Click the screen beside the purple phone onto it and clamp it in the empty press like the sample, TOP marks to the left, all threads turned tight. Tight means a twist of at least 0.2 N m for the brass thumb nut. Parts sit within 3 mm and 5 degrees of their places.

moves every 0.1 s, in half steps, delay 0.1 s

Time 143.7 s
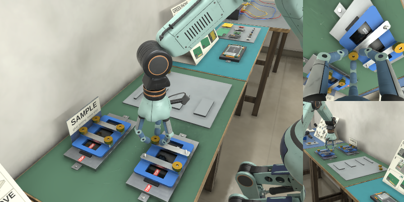C534 R501627385500600500501500400032t500476647i521512647m479511647e572518404

R500500500500382500500
R500500500500380500500
R500500500500382500500
R500500500500382500500
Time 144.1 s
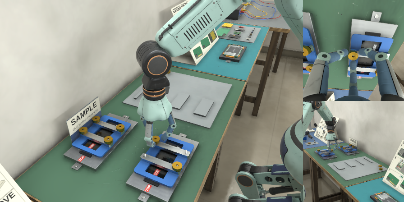C534 R501627385501600500571500430032t500476647i521512647m479511647e572518404

R500500500500382500500
R500500500500390500500
R500500500499432501500
R500500500500474500500
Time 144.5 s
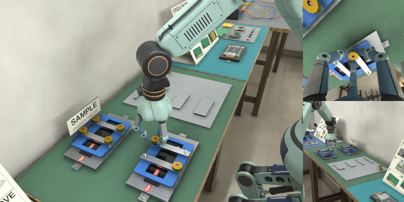C534 R501627385500600500600500503032t500476647i521512647m479511647e572518404

R500500500500496500500
hold
Rt500505500i495497500m506497500
R500500500500502500500
R500502500t500505500i495497499m506497499
